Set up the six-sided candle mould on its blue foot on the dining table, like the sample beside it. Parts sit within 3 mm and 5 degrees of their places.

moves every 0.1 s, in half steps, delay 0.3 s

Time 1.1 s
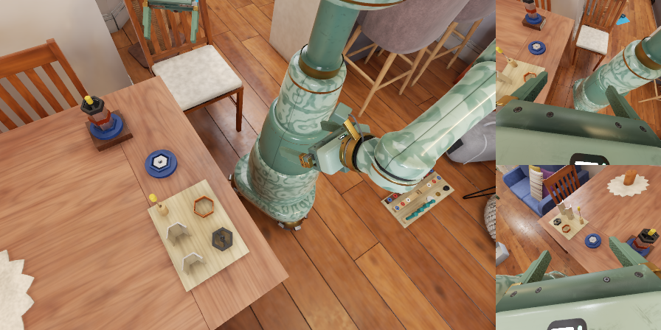C561 R459618401495556417400501507110e501544489 L540621329455564562581500559110e615556337

hold
B500503500
B499509500
B499518500
B499527500
B498534500
B497539500
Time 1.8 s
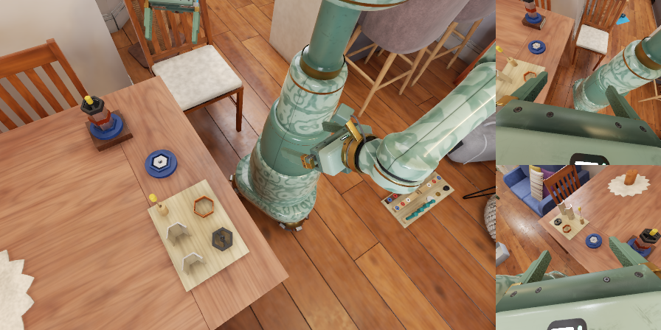C561 R463618398495556417400502507110e504544487 L544621326455565562581500559110e619556335

B497543500
B497544500
B498543500
B498541500
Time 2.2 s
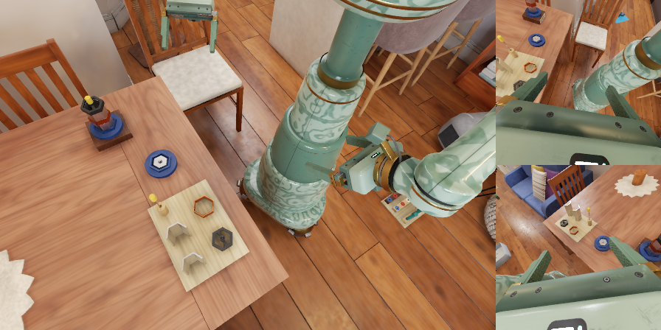C561 R478618388495556417400501507110e518544477 L559621316455564562581500559110e632556326

B498537500
B498531500
B498523500
B499514500
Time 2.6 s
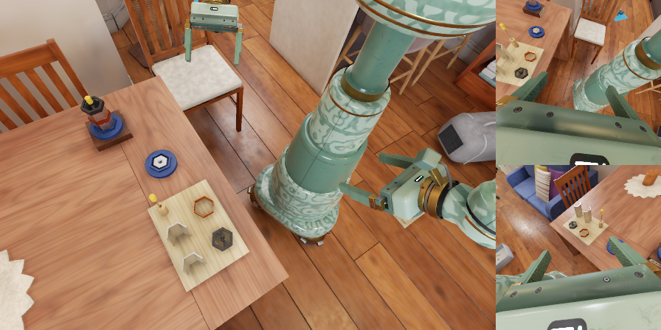C561 R491618379495556417400501507110e533544467 L572621306455564562581500559110e647556315

hold
hold
hold
hold
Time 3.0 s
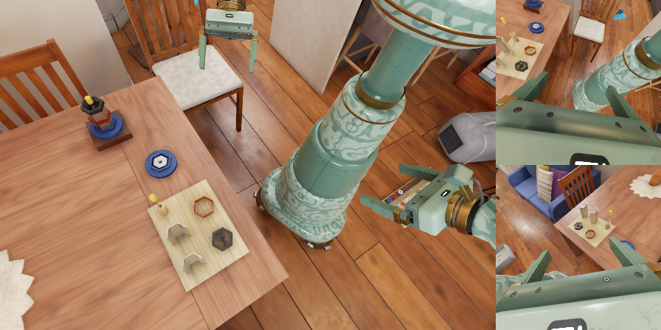C561 R497618375495556417400501507110e539544463 L578621302455564562581500559110e653556311

hold
hold
hold
hold
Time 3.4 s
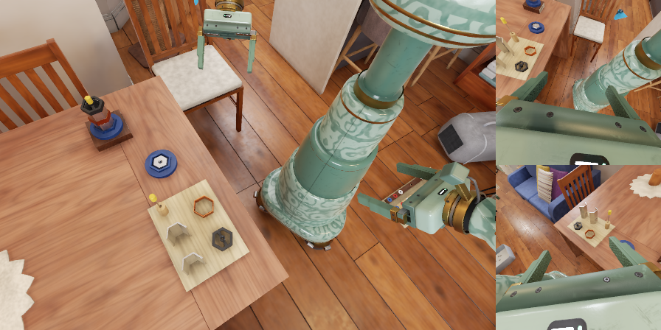C561 R496618375495556417400501507110e538544463 L577621303455564562581500559110e653556311

hold
hold
R496496489
R487494477
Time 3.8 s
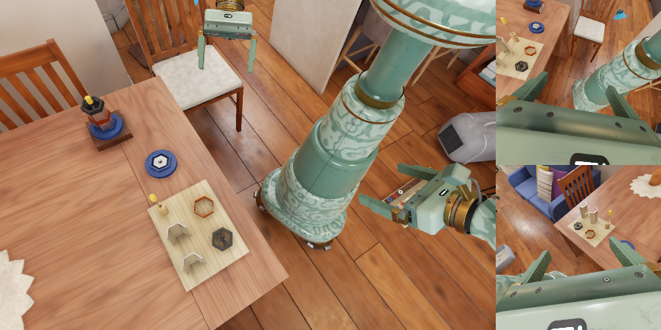C561 R496618375495556417400501507110e538544463 L577621303455564562581500559110e653556311

R475488457500498500500
R466484437500496500460
R457480422502494501460
R456474414502494501460
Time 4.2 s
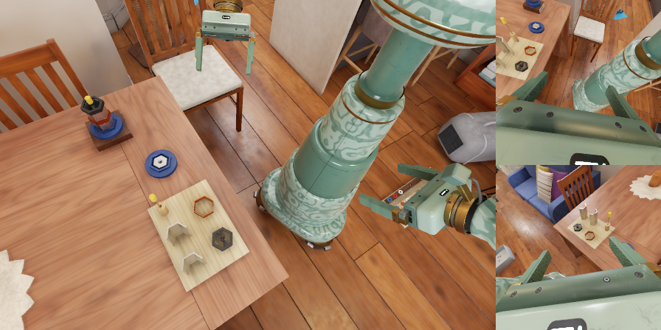C561 R494616370496556417400501506110e534544461 L577621303455564562581500559110e653556311

R460468409500496500460
R467464410500496500462
R477458410502494501500
R484452408500494503500e458502444
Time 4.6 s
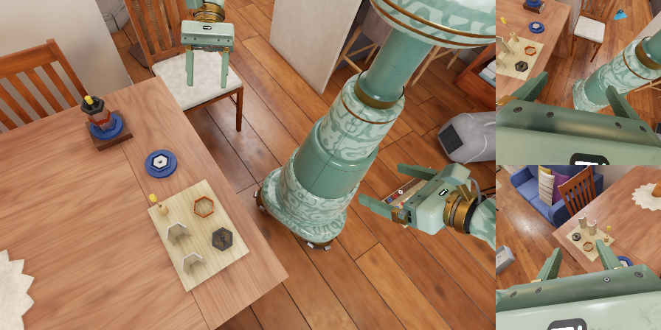C561 R484611349499556417400501502026e519546450 L577621303455564562581500559110e652556311

R488452409500494500500e470506441
R488452409
R488454409500496500500
R489456407
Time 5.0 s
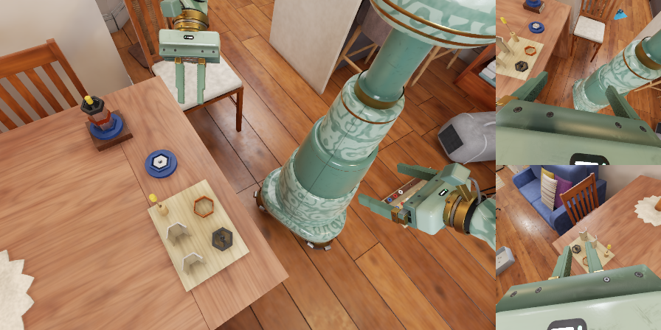C561 R480601329502557418400501497026e509546437 L577621303455564562581500559110e653556311

R491456409
R491456409
R489456407
R491456409
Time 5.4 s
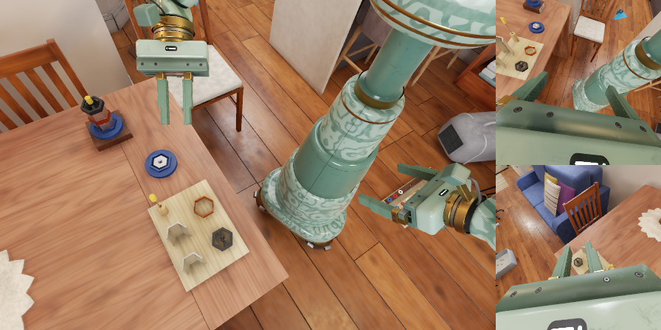C561 R478591308504557418400500496026e505546421 L577621303455564562581500559110e653556311

R491454409
R490454410
R489458417
R492464430
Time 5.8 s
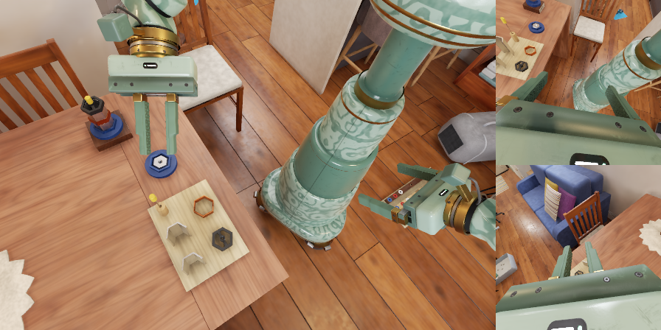C561 R476583290504557418400501496026e502544401 L577621303455564562581500559110e653556311

R494472449
R496482469
R500492487
hold
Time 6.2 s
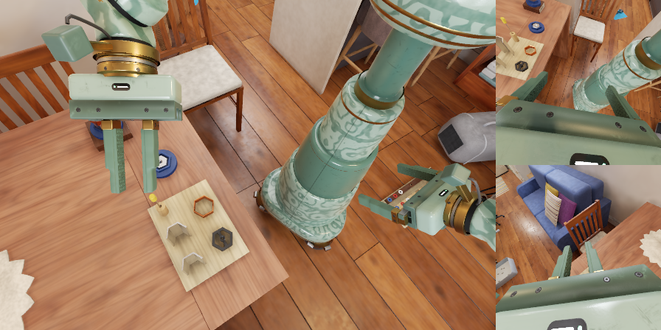C561 R473575274503557418400500496026e502537385 L577621303455564562581500559110e653556311

hold
hold
hold
R499500502
R499506502 L502506501
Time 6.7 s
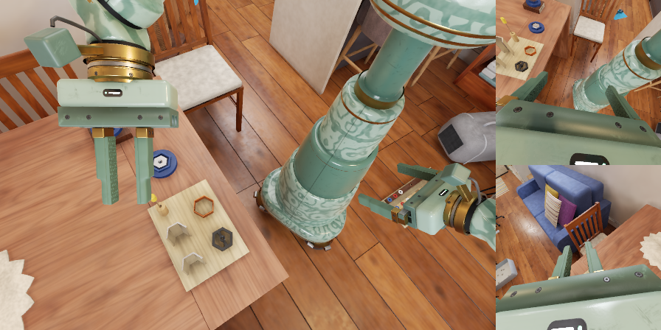C561 R474574273503557418400500496026e502537383 L577621303455564562581500559110e653556311

R500512500e502514497 L502512501e503510492
R500520500e502526497 L500520500e509520489
R502528501e504532498 L500526500e507526491
R503532500e504536498 L500530500e505530491
R500538500e502540497 L500538500e503536492
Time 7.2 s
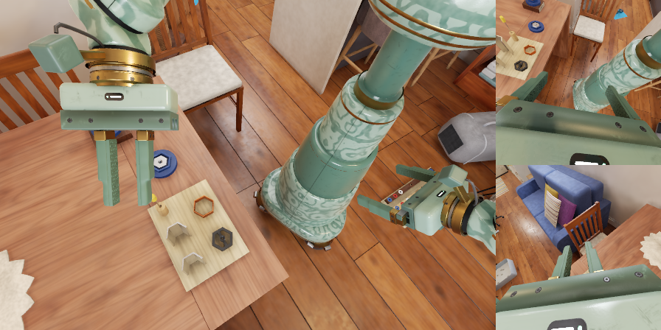C561 R473577273503557418400500496026e503539383 L577624303455564562581500559110e653558310

R499544502e504544495 L500546500e501540493
R500550500e507544495 L500550500e498540493
R502548501e505544497 L500548500e499538494
R500540500e501542498 L502540501e502538497
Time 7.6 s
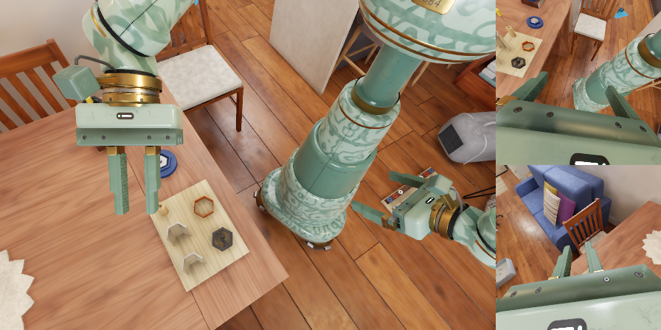C561 R473586273503557418400500496026e504548383 L577632303455564562581500559110e653566309

R502540501e502542497 L502540501e502538497
R502536501e501540498 L502538501e502538497
R502538501e501540498 L500538500e502538497
R500536500e501540498 L500536500e504538495
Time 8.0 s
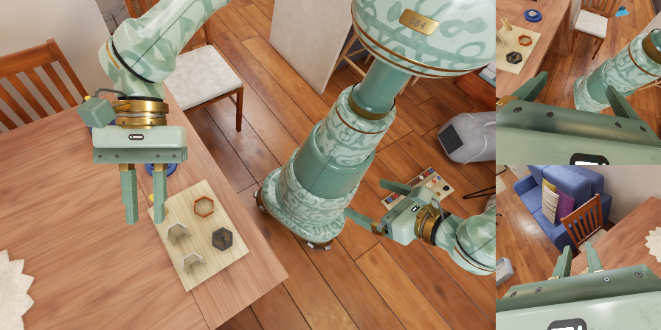C561 R473596273503557418400500496026e505558382 L577642303455564562581500559110e653574308

R500540500e501542498 L500538500e504538495
R500542500e501542498 L500542500e501540496
R502540501e501544498 L502540501e502540497
R502538501e500542500 L502536501e504538498
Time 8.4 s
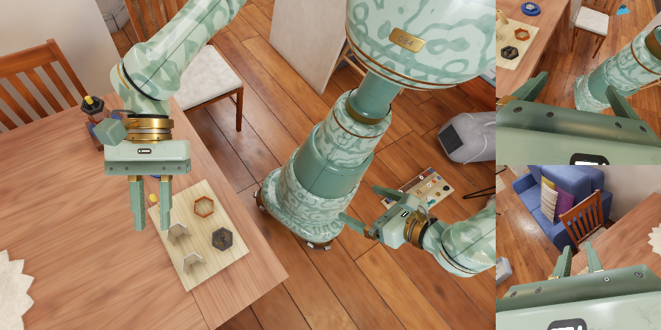C561 R473604273503557418400500496026e505567382 L577651303455564562581500559110e654582307

R499538502e500540500 L500538500e502538497
R499538502e500542500 L499538502e501538496
R502538501e501542498 L499538502e502538497
R502538501e501542498 L500538500e502538497
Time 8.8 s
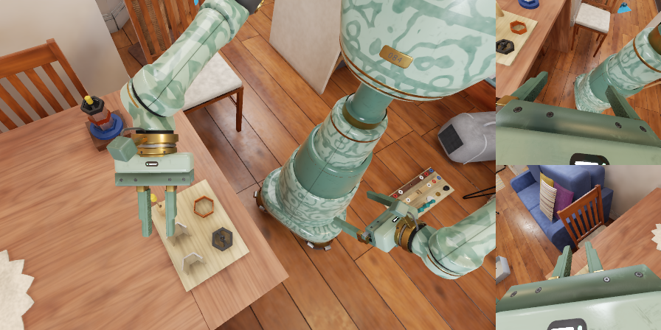C561 R473615273503557418400500496026e505576382 L577661303455564562581500559110e654591306

R500536500e500540497 L501538498e502538497
R500538500e498540499 L502538501e504538495
R500538500e498542499 L502538501e504538495
R500538500e498542499 L500538500e501538496
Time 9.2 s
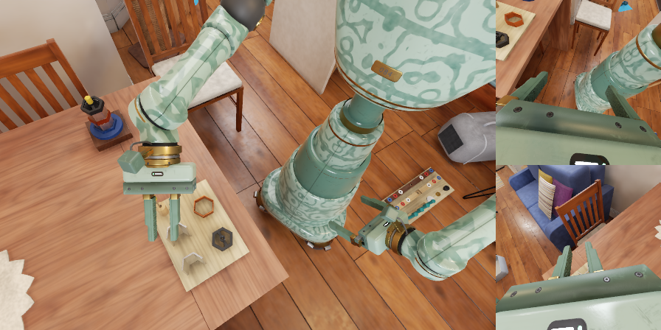C561 R473622273503557418400500496026e505585382 L577668303455564562581500559110e655599305

R502538501e498542499 L500538500e501538496
R502536501e500542500 L500538500e502538497
R499538502e500542497 L500538500e504538495
R500540500e500542497 L500538500e502538494
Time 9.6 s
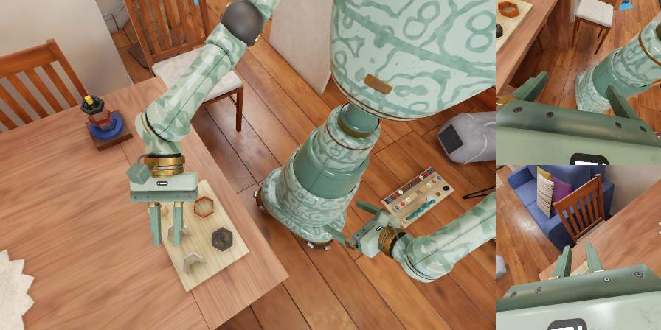C561 R473632273503557418400500496026e505594382 L577678303455564562581500559110e655608304

R502540501e498544499 L502538501e504540495
R502540501e498544499 L502540501e502540497
R500538500e498544499 L502538501e504538495
R500536500e498544499 L500538500e503538492
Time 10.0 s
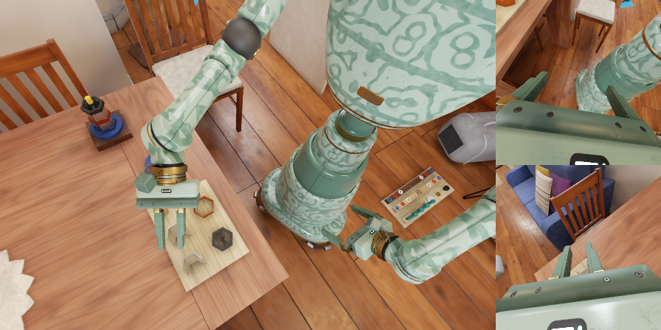C561 R473640273503557418400500496026e505604382 L577687303455564562581500559110e656616303

R500536500e498544499 L500538500e502538494
R500538503501500498500e498544499 L500536500e504538495
R502538501e498544499 L500536500e502538494
R502540501e498546499 L502540501e503538492
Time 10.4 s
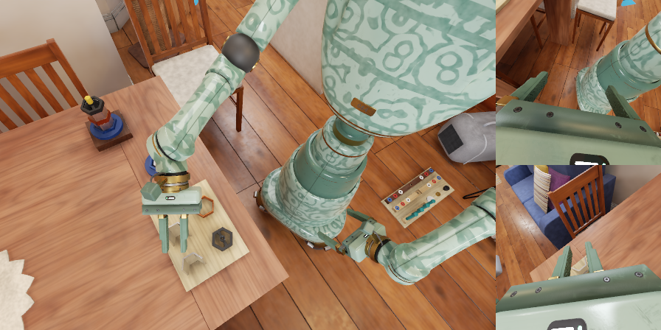C561 R473649273503557418400500496026e505614382 L577695303455564562581500559110e656624302

R500538500e500546500 L500540500e503538492
R500538500e500546500 L500540500e502538494
R500538500e500546500 L500538500e503538492
R500536500e497546500 L500536500e506536489
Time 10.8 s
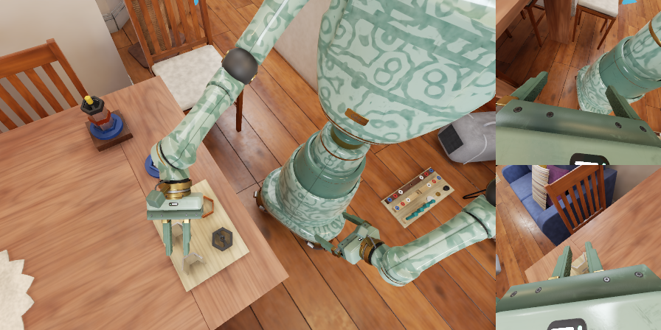C561 R473658273504557418400501496026e505624382 L577704303455564562581500559110e657633301

R500530500e496546502 L500530500e509536489
R500524500e496544502 L500524500e510532490
R500516500e500532500 L502518501e507522491
R502508501499498502500e503516500 L500510500e502508491
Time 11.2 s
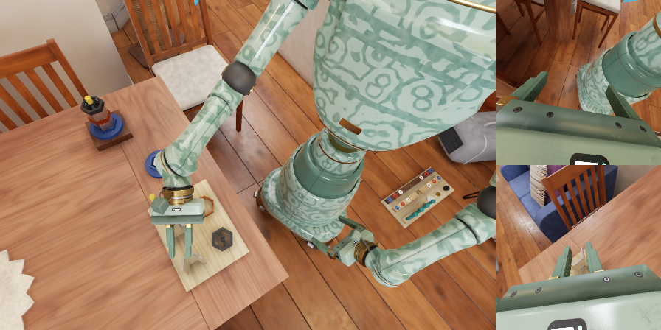C561 R473665273504557418400501496026e504634382 L577711303455564562581500559110e658641299

hold
hold
hold
hold
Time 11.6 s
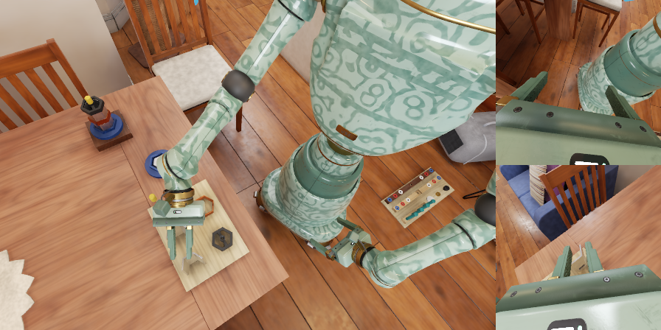C561 R473666273504557418400500495026e504638382 L577713303455564562581500559110e659644297

R501510496
R500520490
R500528484502502501500
R502532481
R504528482500500500500
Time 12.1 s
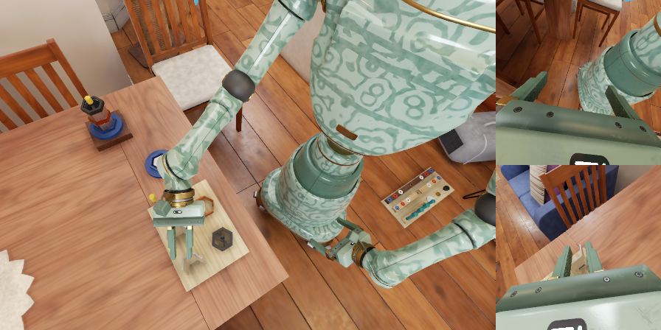C561 R473668272504557418400500496026e505638381 L577713303455564562581500559110e659644297

R500520487
R501510493
hold
hold
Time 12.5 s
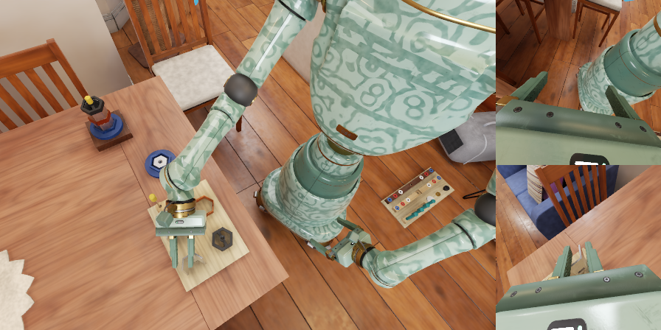C561 R473674269503557418400500496026e506637376 L577713303455564562581500559110e659644297

R499498502500500500474
hold
R500500500
hold
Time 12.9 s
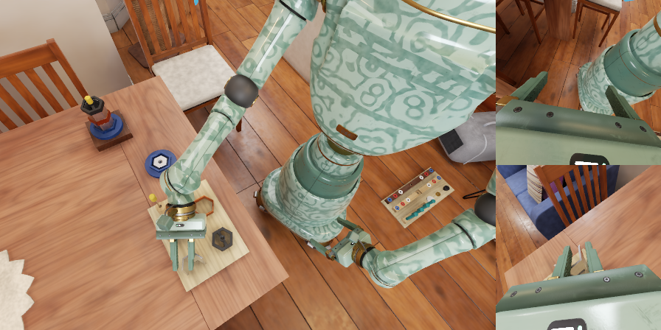C561 R474675268503557418400500496026e506637376 L577713303455564562581500559110e659644297

R502500501
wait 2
R502488501
R502474504
R508460519
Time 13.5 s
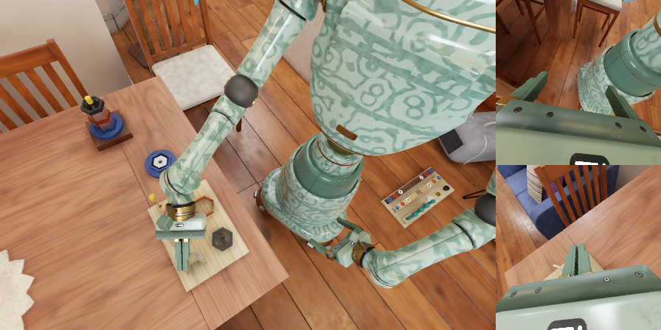C561 R473675268503557418400500496002e506637376 L577713303455564562581500559110e659644297

R517456539
R523462564
R525472584
R519484599
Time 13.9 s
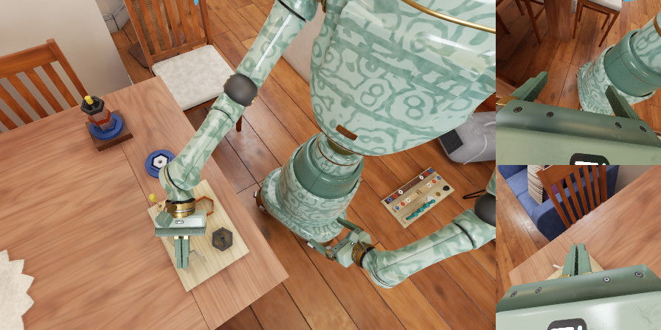C561 R475669271503557418400500496002e506639382 L577713303455564562581500559110e659644297

R507492605
R485496603
R465500602
R447502593
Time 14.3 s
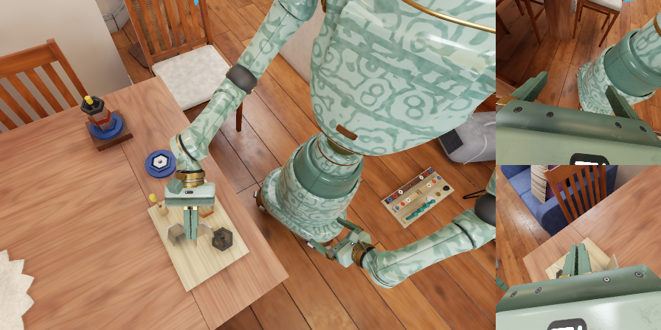C561 R479664293503557418400500496002e507644403 L577713303455564562581500559110e659644297

R435502586
R428502581
R424502577
R422502576500502500500
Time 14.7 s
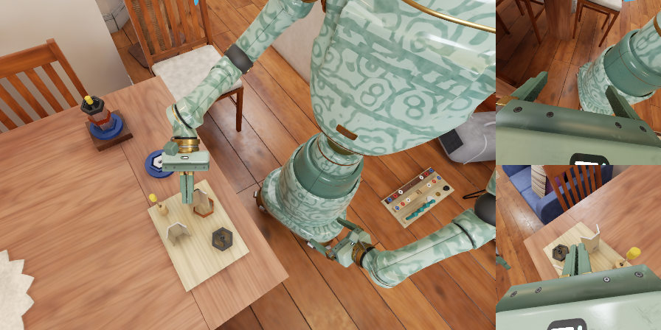C561 R469664313504557418400500495002e502640420 L577713303455564562581500559110e659644297

R424502577e484478530
R430504582e489482527
R436508584
R442510579
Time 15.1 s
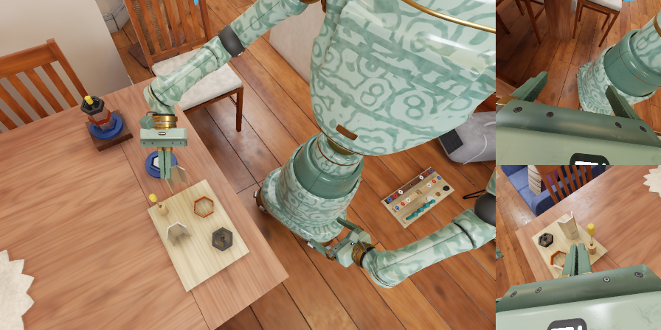C561 R454665327503557418400500496002e497635429 L577713303455564562581500559110e659644297

R451510571
R466508550
R478504531
R489500514
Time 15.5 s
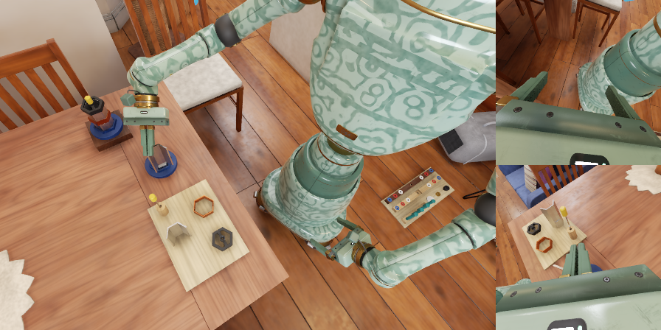C561 R439667347503557418400500496002e495631434 L577713303455564562581500559110e659644297

hold
hold
R503500500
hold
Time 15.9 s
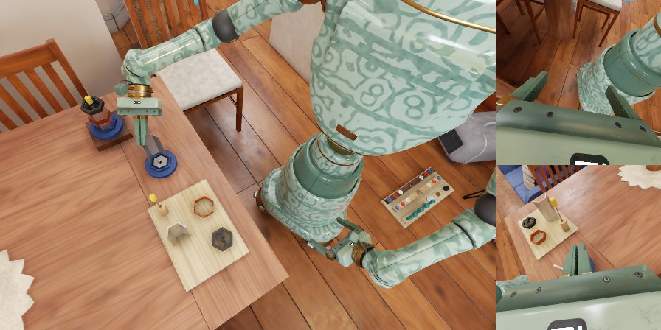C561 R436667351503557418400500496002e495630435 L577713303455564562581500559110e659644297

hold
R500498500
hold
R500500500
R503506500
R504514498
R503518500
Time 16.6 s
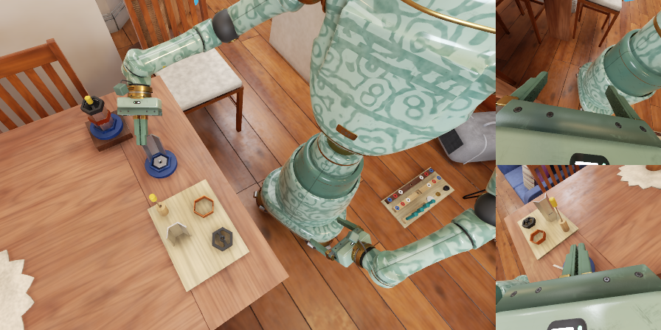C561 R436668351503557418400500496002e495630435 L577713303455564562581500559110e659644297

R501518498
R501518498501500498500
R502516501
hold
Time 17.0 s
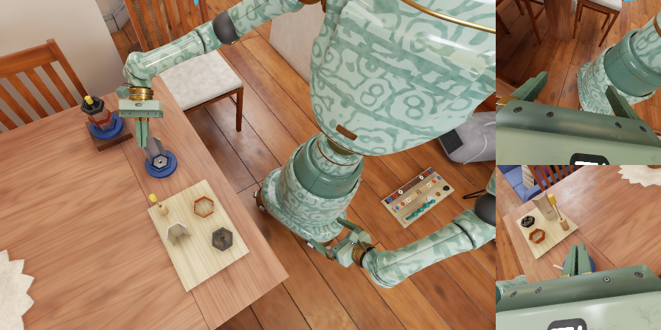C561 R436671350503557418400500496002e495631434 L577713303455564562581500559110e659644297

R502502501
hold
R500500500
hold
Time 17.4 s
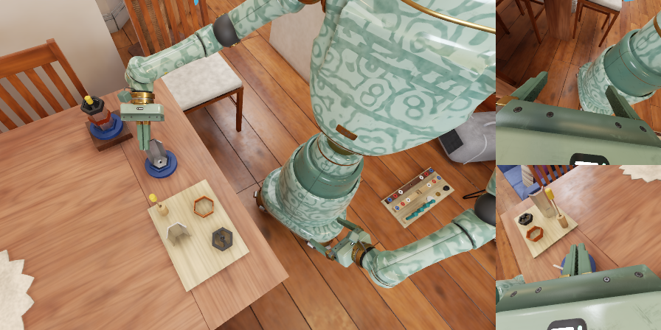C561 R436673350503557418400500496002e496632433 L577713303455564562581500559110e659644297

hold
R500500500500500500516
hold
hold
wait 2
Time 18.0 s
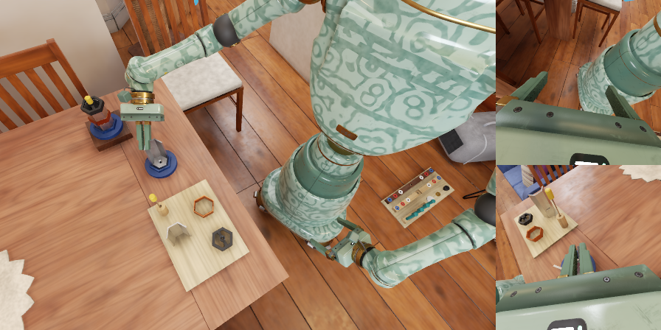C561 R436674350503557418400500496018e496632433 L577713303455564562581500559110e659644297

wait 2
R502488501
R503474500502498501500
R506458492505494504500
R515446481511486509500e479476507
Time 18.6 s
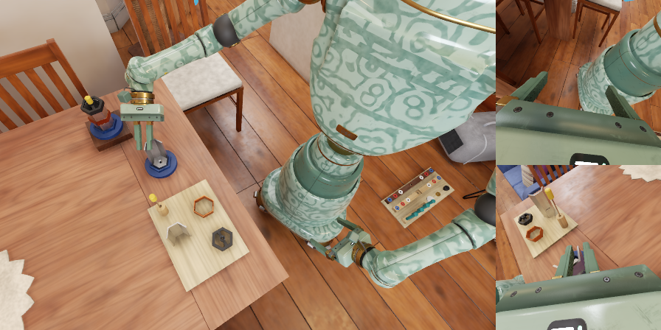C561 R436673350503557418400500496018e495631433 L577713303455564562581500559110e659644297

R533444462522474515500e467468494
R549454442531464519500e454464474
R557474428535460523500e454472448
R562490422537456524507e460482422
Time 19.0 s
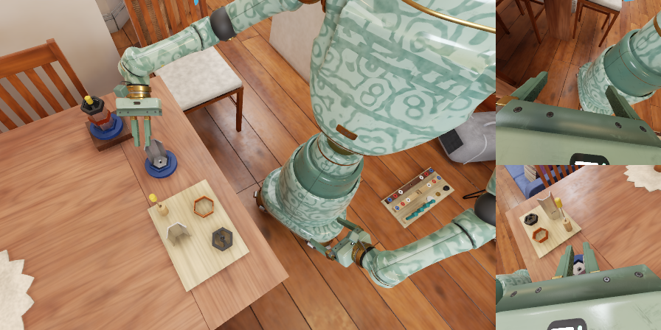C561 R440662346508565425401495485018e491626434 L577713303455564562581500559110e659644297

R563504417538456523500e469492401
R561514416538456523500e480496387
R557518415537456524500e490494377
R551518413537456524500e501490366
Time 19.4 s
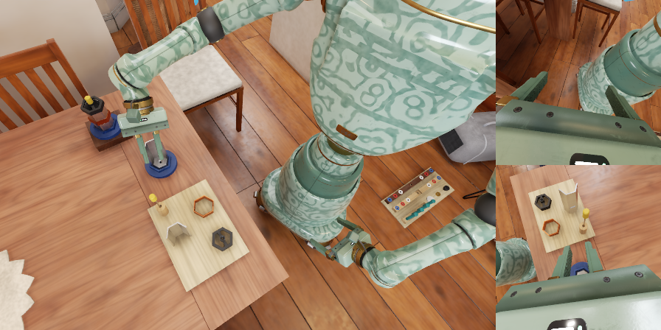C561 R455661327515587453415487448025e482622418 L577713303455564562581500559110e659644297

R544520412537458524500e515486359
R537522415535460523500
R531520422529466521500
R525516436520474516500
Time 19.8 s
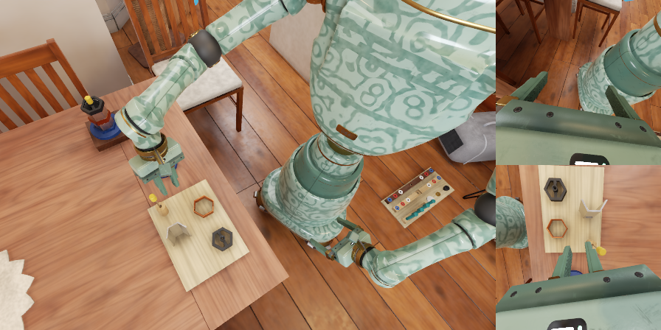C561 R464665311510598480436491424025e483620389 L577713303455564562581500559110e659644297

R518512455513484510500
R511508470
R506504487502498501500
hold
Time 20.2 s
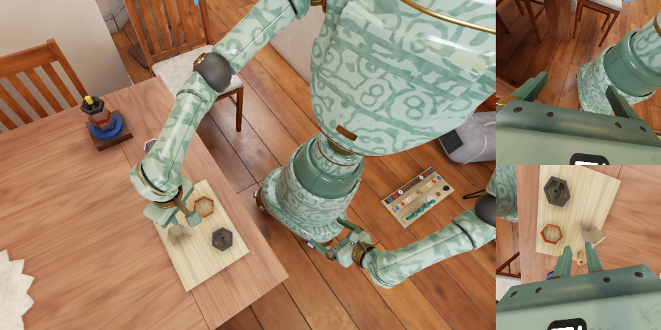C561 R470669296500600499454499411025e490614366 L577713303455564562581500559110e659644297

hold
hold
hold
R500514503
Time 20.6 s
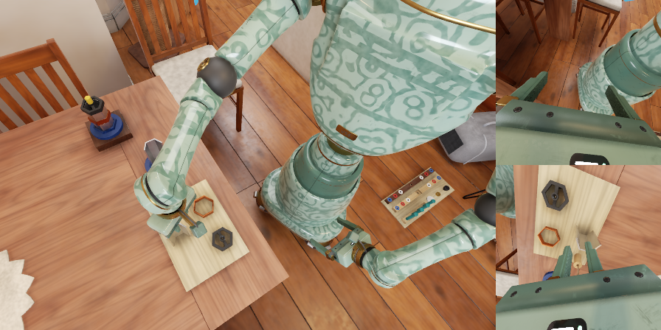C561 R470669294499600499454499411025e492614364 L577713303455564562581500559110e659644297

R500528503500502500500
R500536503501502498500
R499538502
R502534501
R502528501
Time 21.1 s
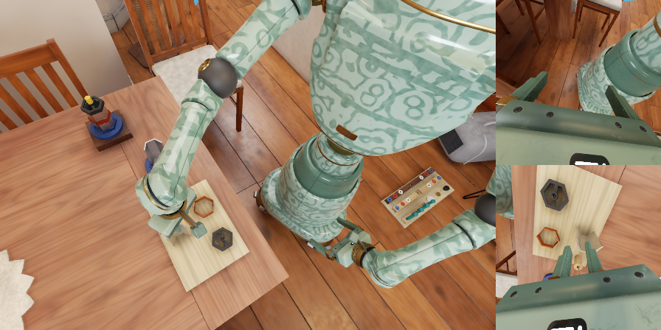C561 R470673295499600500454499411025e493615363 L577713303455564562581500559110e659644297

R500514500
R500504500
hold
R502498501500500500474
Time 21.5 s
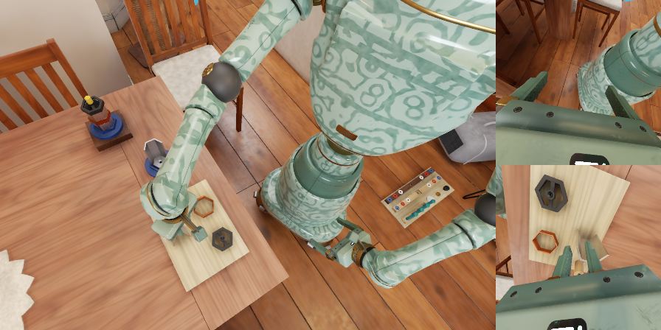C561 R470680295500600500454500411025e495616362 L577713303455564562581500559110e659644297

hold
hold
R500500500
hold
